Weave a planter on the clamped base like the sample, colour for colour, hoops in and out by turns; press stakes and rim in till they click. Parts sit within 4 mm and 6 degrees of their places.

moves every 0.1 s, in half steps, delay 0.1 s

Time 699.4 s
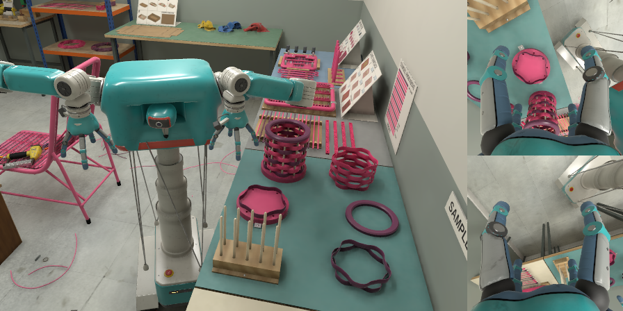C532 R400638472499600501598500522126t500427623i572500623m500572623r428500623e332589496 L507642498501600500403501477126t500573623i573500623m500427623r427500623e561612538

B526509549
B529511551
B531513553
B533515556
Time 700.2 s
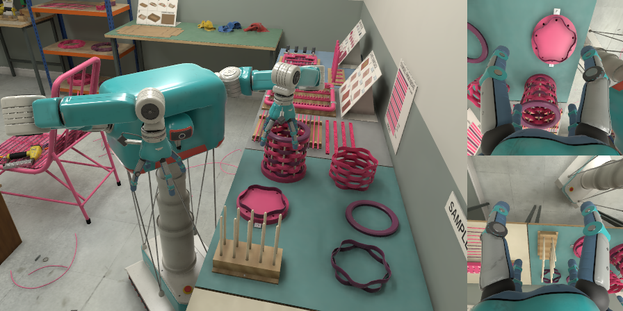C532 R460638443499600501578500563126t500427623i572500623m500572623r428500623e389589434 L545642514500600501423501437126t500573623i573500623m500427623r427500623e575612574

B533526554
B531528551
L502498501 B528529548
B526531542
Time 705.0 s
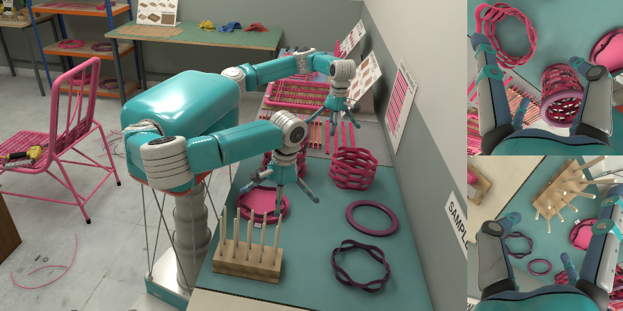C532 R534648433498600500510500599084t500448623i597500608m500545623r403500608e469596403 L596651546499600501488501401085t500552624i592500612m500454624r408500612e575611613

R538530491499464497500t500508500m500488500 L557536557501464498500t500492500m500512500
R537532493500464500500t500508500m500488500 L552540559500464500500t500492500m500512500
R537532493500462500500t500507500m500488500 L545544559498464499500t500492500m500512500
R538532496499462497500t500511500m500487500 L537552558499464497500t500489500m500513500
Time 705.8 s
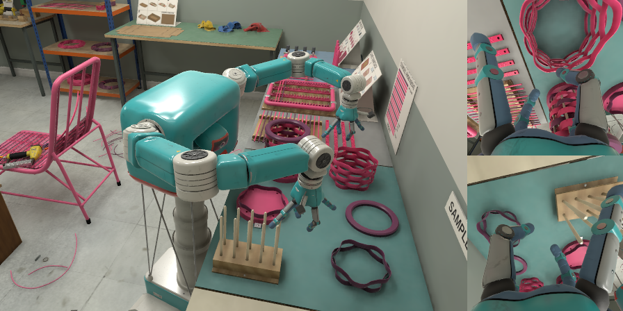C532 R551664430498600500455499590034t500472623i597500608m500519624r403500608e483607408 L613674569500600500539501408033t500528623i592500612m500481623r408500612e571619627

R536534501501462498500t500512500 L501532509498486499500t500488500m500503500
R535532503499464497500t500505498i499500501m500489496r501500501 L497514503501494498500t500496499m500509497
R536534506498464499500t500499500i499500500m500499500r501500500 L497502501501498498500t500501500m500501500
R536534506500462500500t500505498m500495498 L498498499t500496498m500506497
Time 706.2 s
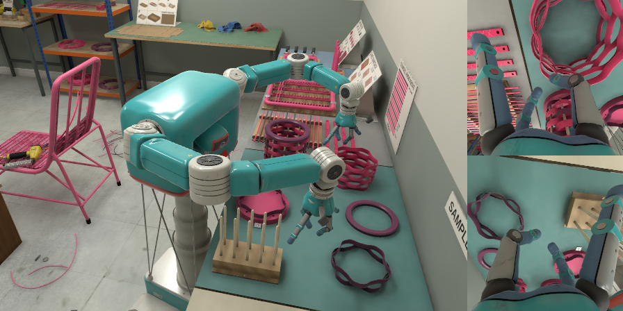C532 R559672431499600500432500573017t500482622i596500609m500512622r404500609e490613413 L614679570500600500545500411019t500519623i592500612m500487622r408500612e571621627

R536534508501462498500t500512496i498500502m500489494r502500502 Lt500487495i502500499m500514493r498500499
R535536510501464498500t500517492i496500503m500481488r504500503 Lt500482491i499500501m500522486r501500501
R535536510498464499500t500498502i503500497m500505503r497500497 Lt500503502m500494503
R533536509498462499500 Lt500507505i503500497r497500497
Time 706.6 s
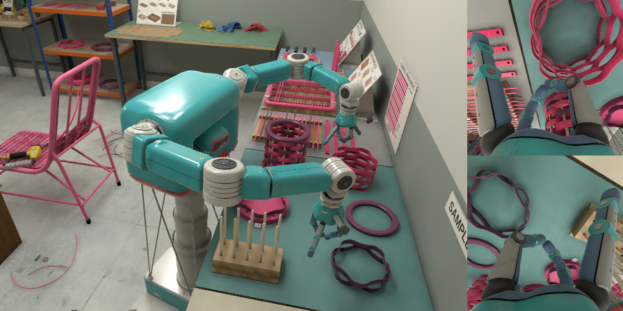C532 R568680432499600500414499552000t500492619i592500612m500503617r408500612e497620419 L614679570500600500545500411000t500508619i592500612m500498616r408500612e571621627

R530538510501462498500m500513506
R528540511501462498500 Li503500497r497500497
R527540513499464497500 Li503500497r497500497
R523540511498466499500 Lm500499500
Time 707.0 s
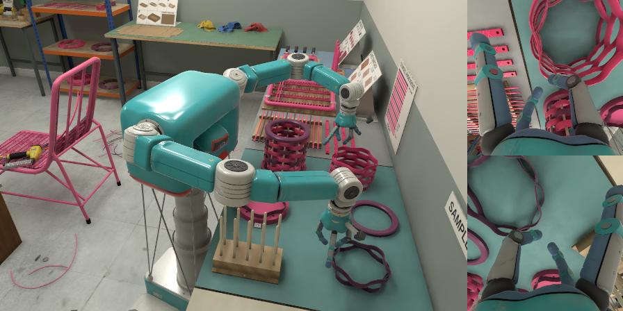C532 R574690435500600500403500525018t500484623i596500609m500515623r404500609e503626427 L614679570500600500545500411017t500515624i592500612m500485623r408500612e571621627

R516538509500468500500 Lr495500495
R510528506501474498500
R505518504501484498500
R501508503500492500500 Lr497500497
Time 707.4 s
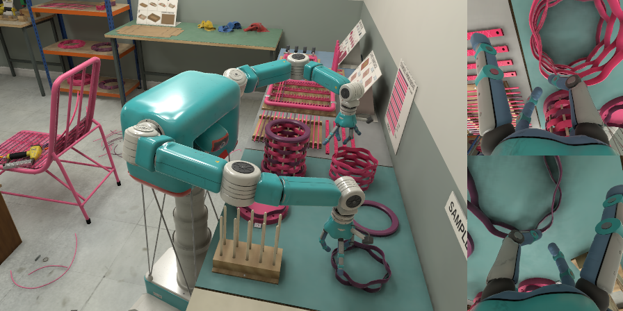C532 R577696436500600501400500507019t500484623i596500608m500516623r404500608e506631433 L614679570500600500545500411018t500515624i592500612m500485623r407500611e571621627

Lr497500497
hold
hold
hold
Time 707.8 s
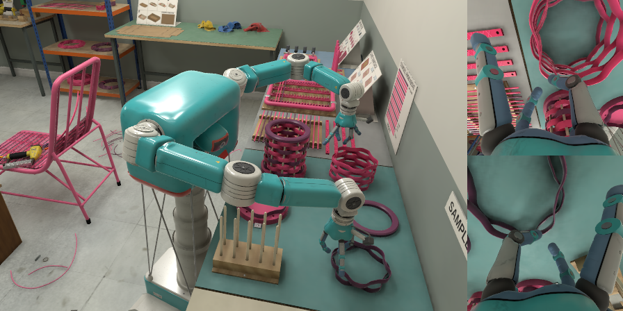C532 R577697436499600501400499505019t500484623i596500608m500516623r404500608e506631433 L614679570500600500545500411018t500515624i592500612m500484623r407500612e571621627

hold
R497494501 L497496503
L497494503
R497494501
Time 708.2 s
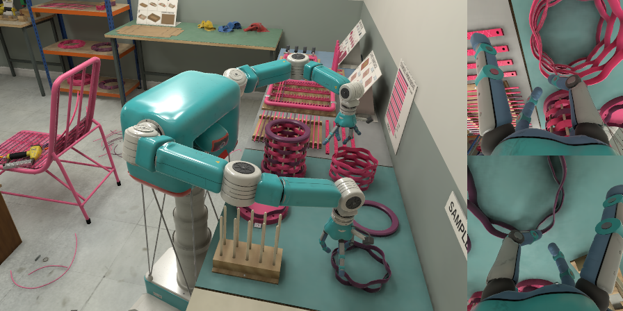C532 R577697436500600500400499505019t500484623i596500608m500516623r404500608e506631433 L613679570500600500545500411018t500515624i592500612m500484623r407500612e571621628

hold
hold
L497500501
L498508499499498502500
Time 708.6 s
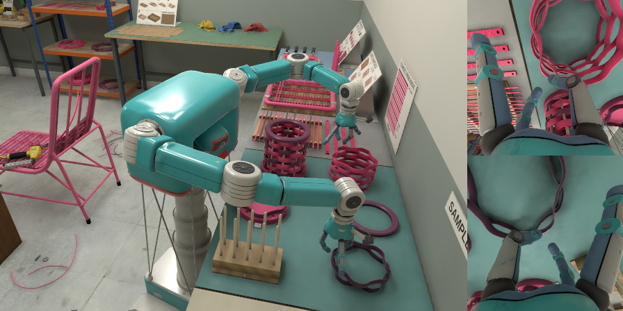C532 R577696436499600501400499505019t500484623i596500608m500516623r404500608e506631433 L613679570500600500545500411018t500515624i592500612m500484623r407500612e571621628

L500520500
L500528500
L500530500t500495500i504500496m500504500
L497522501t500494500m500505500
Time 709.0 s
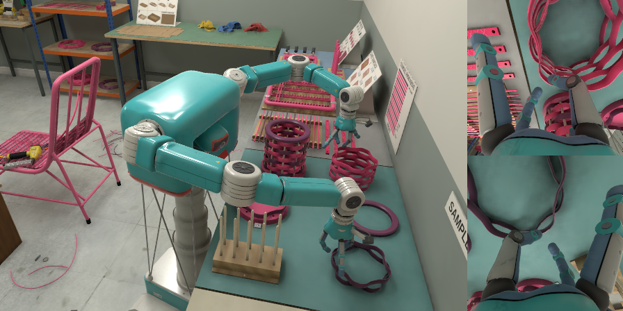C532 R577696436499600501400499505019t500484623i596500608m500516623r404500608e506631433 L614685570499600500546500411016t500515624i592500612m500485623r407500612e571623627

L497510501t500494500m500505500
L498502499t500494500m500505500
Lt500494500m500505500
Lt500494500m500505500
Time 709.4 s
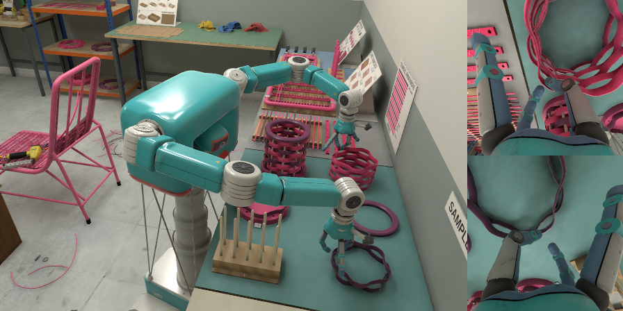C532 R577696436499600501400499505019t500484623i596500608m500516623r404500608e506631433 L614687570499600500546500411003t500507624i592500612m500491623r407500612e571624627

L499496502t500496499m500506499
Lm500503499
Lt500487491i503500498m500518488r498500498
Lt500477482i501500500m500531473r501500500
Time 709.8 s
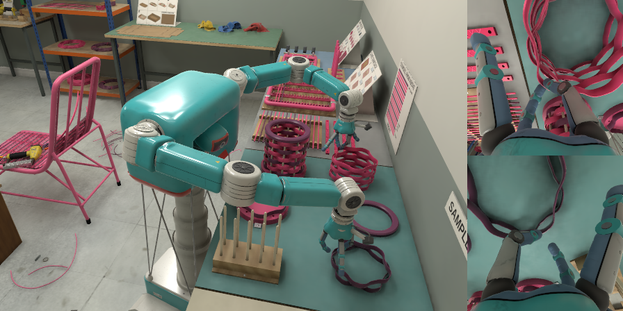C532 R577696436499600501400499505019t500484623i596500608m500516623r404500608e506631433 L614686570499600500546500411000t500504624i593500612m500493624r407500612e571624627

Lt500471474i497500502m500537461r503500502
Lt500473476i494500505m500536463r504500503
Li494500504m500536463r503500502
L497494501i497500502
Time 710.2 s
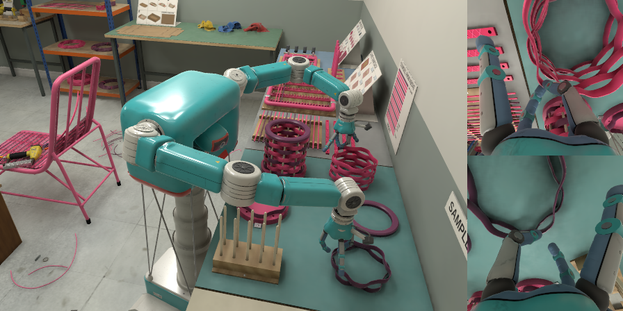C532 R577696436499600501400499505019t500484623i596500608m500516623r404500608e506631433 L614686570499600500546500411000t500503622i587500616m500494622r414500617e571624627

L497486501i498500501r501500500
L498474495i496500503
L494464472500506500500
L485462447500512500500
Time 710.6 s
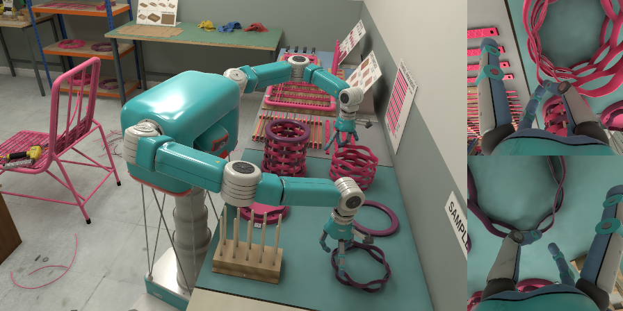C532 R577696436499600500400499505019t500484623i596500608m500516623r404500608e506631433 L613682567499600500545500411000t500503622i584500618m500494622r419500620e572623626

L475470423500516500500i500500499
L465480409500518500500
L456488405500518500500
L447492410500518500500
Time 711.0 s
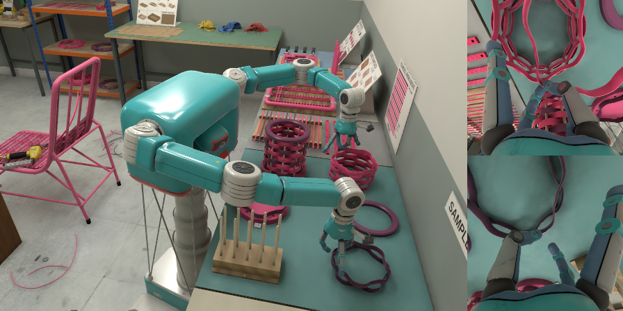C532 R577697436499600500400499505019t500484623i596500608m500516623r404500608e506631433 L606678549499600500533500406000t500503622i581500620m500494622r419500620e577623614

L441496416500518500500
L432500421498518499500
L423502428498518499500
L417504437500520500500
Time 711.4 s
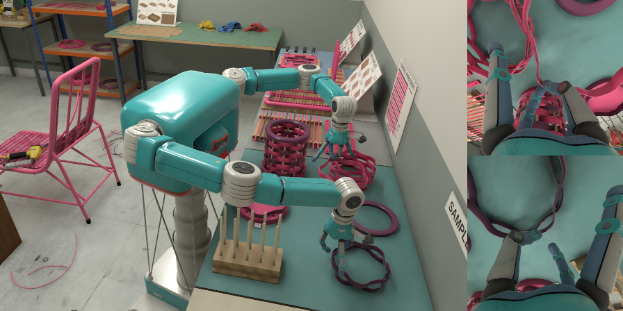C532 R577697436499600500400499505019t500484623i596500608m500516623r404500608e506631433 L592678531500600500519500402000t500503622i580500620m500494622r419500620e579625602

L410506449500520500500
L405508458500518500500
L402510470498518499500
L399512479498518499500
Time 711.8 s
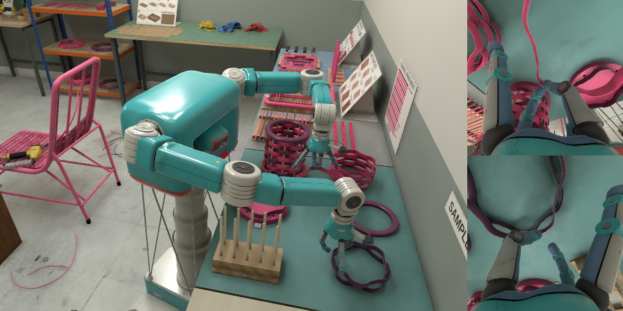C532 R577696436499600501400499505019t500484623i596500608m500516623r404500608e506631433 L572680522500600500505500400000t500503622i580500620m500494622r419500620e580627593

L398516492500518500500
L397518500500518500500
L399522509499518502500
L403526517499518502500
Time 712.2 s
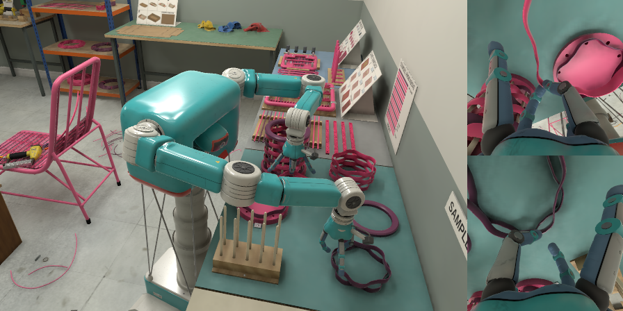C532 R577696436499600501400499505019t500484623i596500608m500516623r404500608e506631433 L550685521500600500491500400000t500503622i580500620m500494622r419500620e580631587

L414530522500516500500
L429534521500514500500
L453530516500512500500
L475522509500508500500
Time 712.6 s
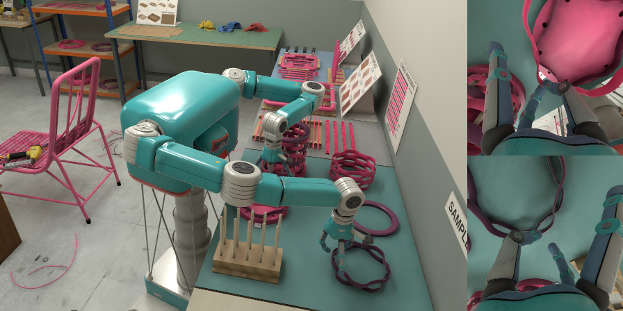C532 R577696436499600501400499505019t500484623i596500608m500516623r404500608e506631433 L535692525500600500480500402000t500503622i580500620m500494622r419500620e579637582

L490510504
hold
hold
L499504502
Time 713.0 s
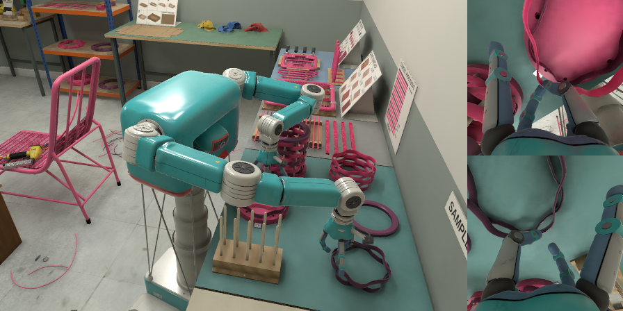C532 R577696436499600501400499505019t500484623i596500608m500516623r404500608e506631433 L534694526500600500479500402000t500503622i580500620m500494622r419500620e579638582

L499512504497500501500
L499516504497500503500
L499516504
L499514502498500499500
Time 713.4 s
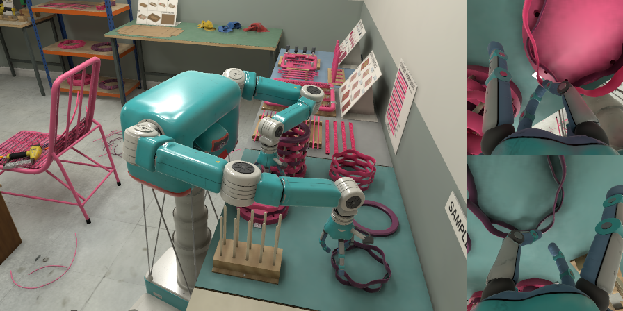C532 R577696436499600501400499505019t500484623i596500608m500516623r404500608e506631433 L534697527498600498479498402000t500503622i580500620m500494622r419500620e579641584

L499510502t500479484i503500498m500530474r497500498
L497506501t500492496i501500499m500512493r499500499
Lt500501500i501500500m500499500r499500500
L498500499t500502500i501500500m500498500
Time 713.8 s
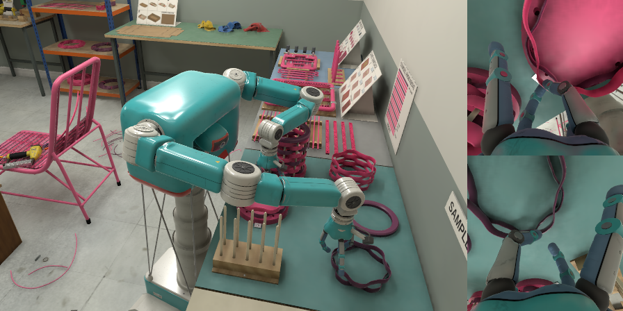C532 R577696436499600501400499505019t500484623i596500608m500516623r404500608e506631433 L534699527499600498479498402000t500504623i579500621m500493623r421500621e579642584

Lt500503499m500497499
Lt500504499m500497499
Lt500510500i506500496m500493500r492500495
Lt500508501i511500492r489500492
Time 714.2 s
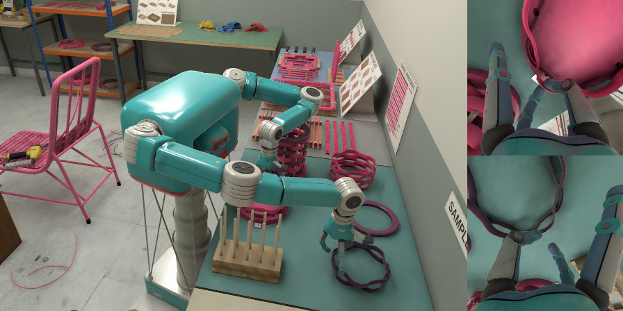C532 R577697436499600501400499505019t500484623i596500608m500516623r404500608e506631433 L534699526499600498479498402007t500509622i580500621m500489622r418500619e578642584

Li510500493m500496501
L497492501t500503500i513500490r495500496
L497480501i510500492m500499500
L508468497500498500500t500501500i508500494r491500493
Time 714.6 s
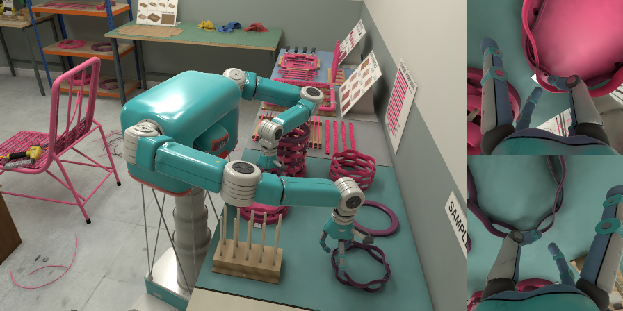C532 R577696436499600501400499505019t500484623i596500608m500516623r404500608e506631433 L534698526499600498479497402017t500515623i589500615m500485623r412500615e579641584

L529460488500494500500r493500494
L553458480500488500500r493500494
L576462476500484500500i503500497r497500497
L591468478500482500500i503500497r497500497
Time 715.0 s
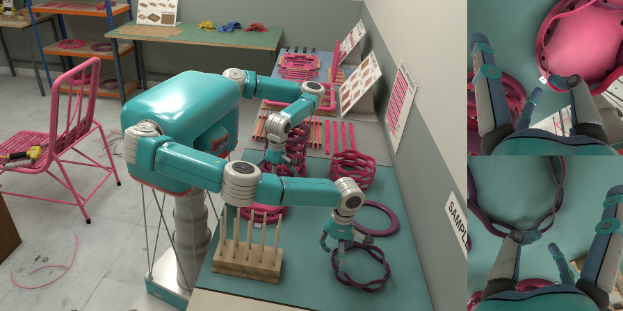C532 R577696436500600501400499505019t500484623i596500608m500516623r404500608e506631433 L545690522499600498487498401018t500516623i593500611m500484623r407500611e580635587

L597472483500480500500i503500497r497500497e503472525
L598476492500480500500i502500498
L599478501500482500500r497500497
L600482509500482500500
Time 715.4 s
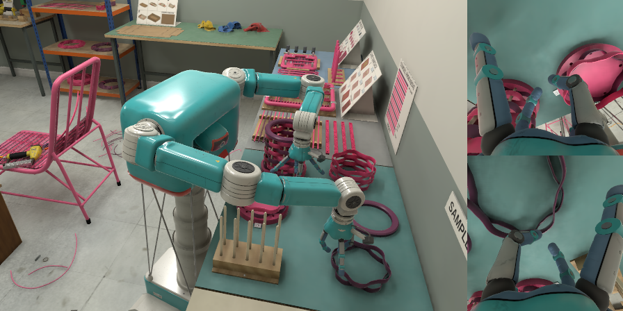C532 R577696436499600501400499505019t500484623i596500608m500516623r404500608e506631433 L566685520499600498501498400018t500516623i592500612m500484623r408500612e580630592

L598482519501482498500i502500498
L595484531503482499500i502500498
L591484543503482499500i502500498
L586488554500480500500
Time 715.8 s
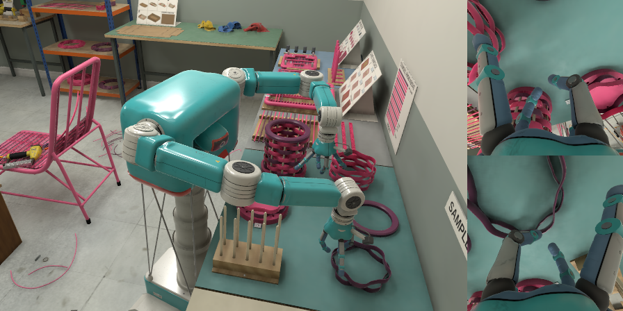C532 R577697436499600501400499505019t500484623i596500608m500516623r404500608e506631433 L588682526499600499515499401018t500516623i590500613m500484623r408500613e580627598

L580490564498480499500
L573490572501482498500i504500497
L564492577503482499500
L557494583501482498500
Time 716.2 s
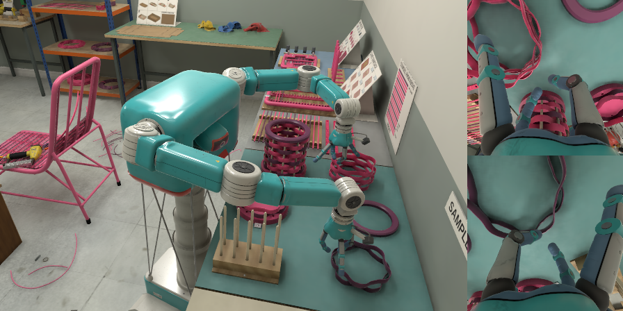C532 R577696436500600501400499505019t500484623i596500608m500516623r404500608e506631433 L604681541499600499529500404018t500516623i592500613m500484623r408500613e578626608

L550498591501482498500i503500497
L541502592500482500500i503500497
L531504584500484500500i503500497
L520508568501486498500i502500498
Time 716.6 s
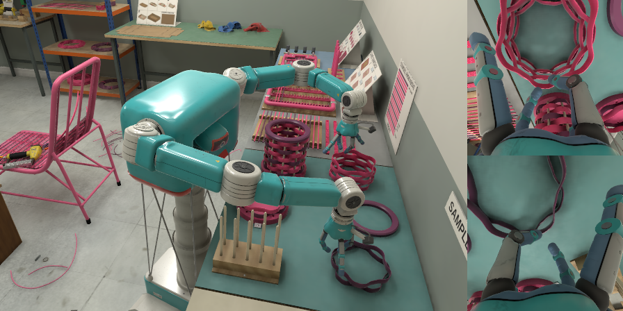C532 R577696436499600501400499505019t500484623i596500608m500516623r404500608e506631433 L614682560500600499542500409018t500516623i593500612m500484623r408500613e574624620

L510510545503490499500
L503506525
L500502511500498500500i504500496
hold
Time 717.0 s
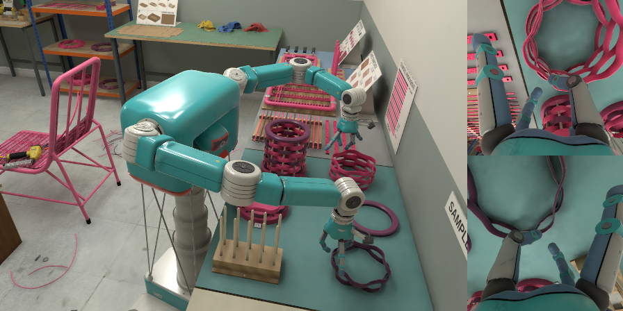C532 R577697436499600501400499505019t500484623i596500608m500516623r404500608e506631433 L615684567500600500546500411018t500516623i592500612m500484623r408500613e572624624

hold
hold
hold
L498508499
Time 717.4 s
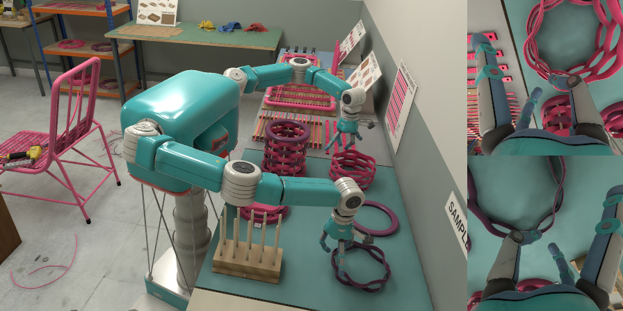C532 R577696436499600501400499505019t500484623i596500608m500516623r404500608e506631433 L615684567500600500546500411018t500516623i592500612m500484623r408500613e572624624

L498518499
L498526499
L499528502t500496500m500503500r495500496
L499522502t500495500m500504500
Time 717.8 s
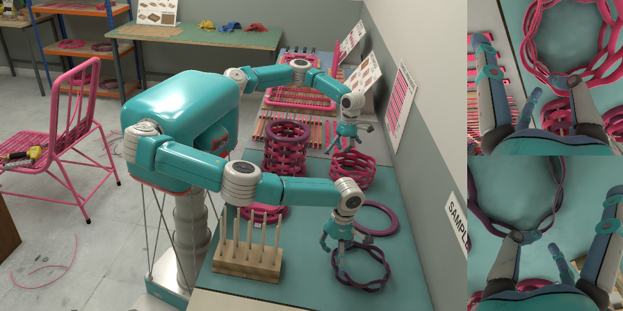C532 R577696436499600501400499505019t500484623i596500608m500516623r404500608e506631433 L615689567500600500546500411017t500515623i592500612m500485623r408500612e573627624

L500510500t500495500m500504500
L498502499t500495500m500505500
Lt500495500m500505500
Lt500495500m500505500
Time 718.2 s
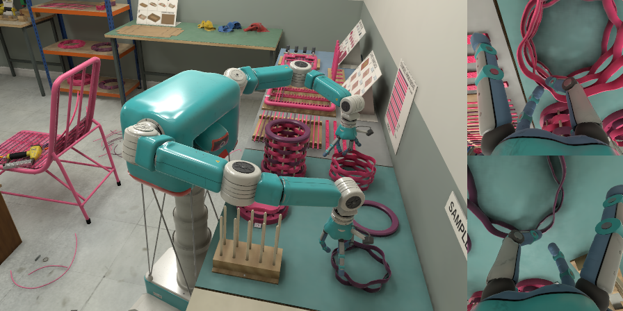C532 R577696436499600501400499505019t500484623i596500608m500516623r404500608e506631433 L615691566500600500546500411006t500508623i592500612m500490623r404500609e573628624

Lt500495500m500505500
Lt500496500m500505500
Lt500499499m500502499
Lt500488492i503500498m500518488r501500501
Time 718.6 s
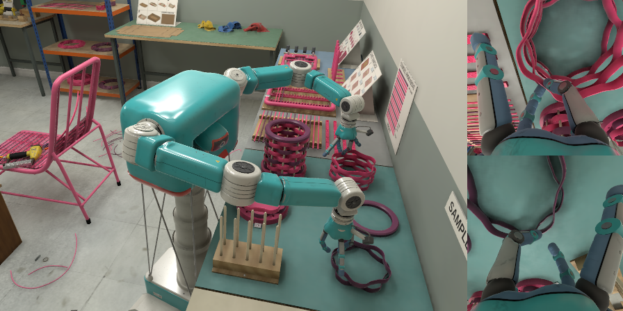C532 R577696436499600501400499505019t500484623i596500608m500516623r404500608e506631433 L615691566500600500546500411000t500505624i592500612m500492624r404500609e573628624

Lt500478482i501500500m500531473r504500503
Lt500472475i497500502m500536462r506500505
Lt500474477i494500505m500535464r506500505
L497496501i494500504r505500504
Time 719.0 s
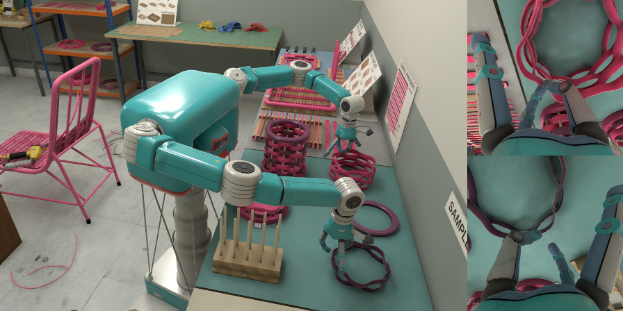C532 R577696436499600501400499505019t500484623i596500608m500516623r404500608e506631433 L615691566500600500546500411000t500503622i589500615m500494622r409500613e573628624

L497486501i497500502m500535465r505500504
L497474497500502500500i498500501r505500503
L493464474500506500500i496500503
L485462447500512500500
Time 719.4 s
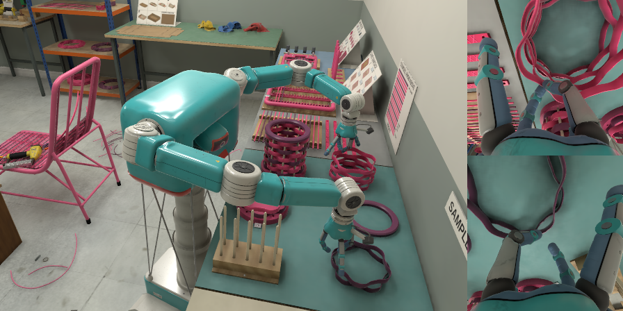C532 R577696436499600500400499505019t500484623i596500608m500516623r404500608e506631433 L615687564500600500544500410000t500503622i585500617m500494622r415500617e573626623

L475468423500516500500i496500502r505500503
L464478412500518500500i500500499r506500503e520494445
L455486409500518500500
L447490410500518500500i498500501r504500502
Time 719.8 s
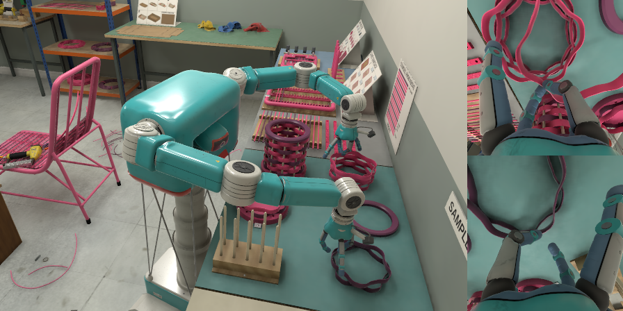C532 R577696436499600500400499505019t500484623i596500608m500516623r404500608e506631433 L608682546500600500532500405000t500503622i582500618m500494622r420500620e577625611

L439494415500518500500i494500503r504500502
L432496423500518500500
L424496431498518499500
L417500439498518499500
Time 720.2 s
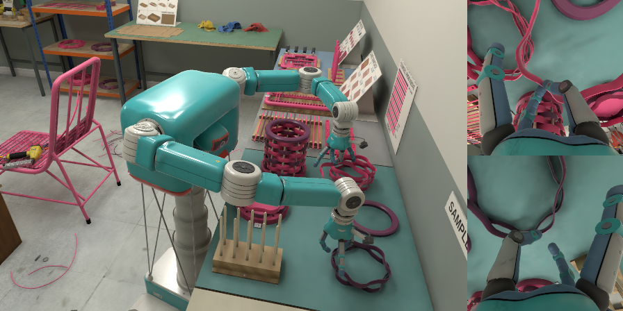C532 R577697436499600501400499505019t500484623i596500608m500516623r404500608e506631433 L593682529500600500519500402000t500503622i577500621m500494622r424500622e580627599

L411502447500518500500
L406502456500518500500
L401504467500518500500
L399506479500520500500
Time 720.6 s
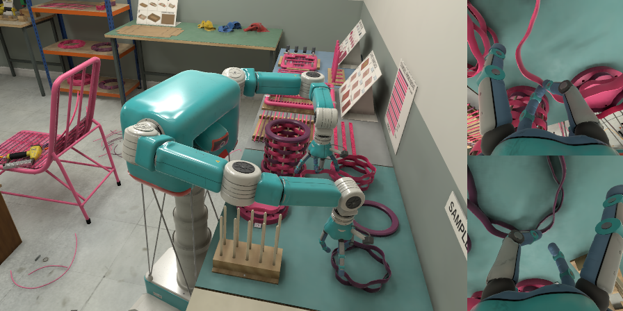C532 R577697436499600501400499505019t500484623i596500608m500516623r404500608e506631433 L573683519500600500505500400000t500503622i577500621m500494622r424500622e580628590

L399508490499520502500
L397510498499518502500
L396512508500518500500
L399512516500518500500
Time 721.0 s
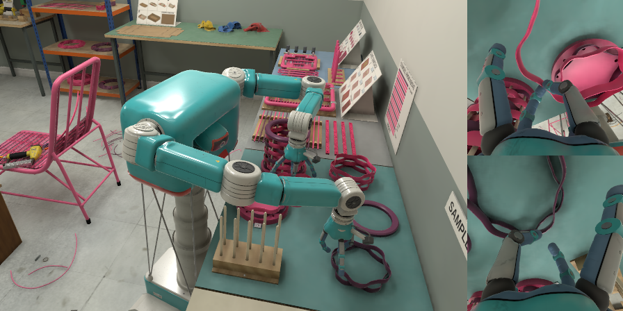C532 R577696436499600501400499505019t500484623i596500608m500516623r404500608e506631433 L551686518500600500491500400000t500503622i577500621m500494622r424500622e580631584

L409514522500516500500
L424518524500514500500
L448516518500510500500
L468512511499506502500
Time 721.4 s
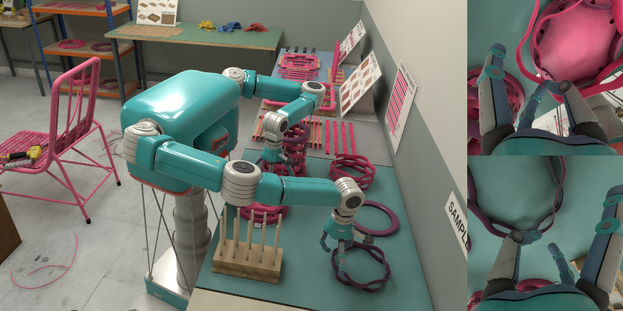C532 R577696436499600501400499505019t500484623i596500608m500516623r404500608e506631433 L534690523500600500480500402000t500503622i577500621m500494622r424500622e579635579

L484504507499504502500
L495500502
hold
hold
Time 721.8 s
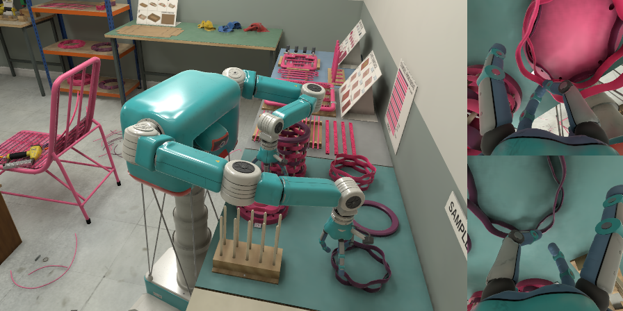C532 R577696436499600501400499505019t500484623i596500608m500516623r404500608e506631433 L533690523500600500479500402000t500503622i577500621m500494622r424500622e579636579

L500502500
L500510500497500501500
L498514499
L498512499497500501500
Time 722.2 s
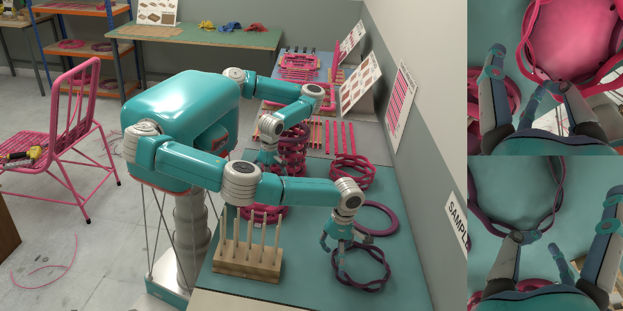C532 R577696436499600501400499505019t500484623i596500608m500516623r404500608e506631433 L533693523499600499479499402000t500503622i577500621m500494622r424500622e579638580

L498510499
L500508500t500480485i499500500m500529475e500500500
Lt500493495m500512493
L499500502t500501500i501500500m500499500
